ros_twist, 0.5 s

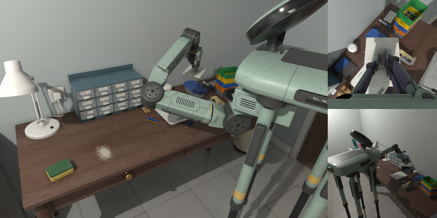R 581 -295 282, 12 -59 -80, -98 -21 0, 15. Base. Camera 22 849 770, 47 -71 -53, -82 -57 3

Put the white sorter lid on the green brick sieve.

twist: {linear: {x: -0.092, y: -0.179, z: 0.001}, angular: {x: 0.00, y: 0.00, z: -0.74}}
gripper: {position: 0.007}
cmd_vel: {linear: {x: 0.000, y: 0.000}, angular: {z: 0.000}}
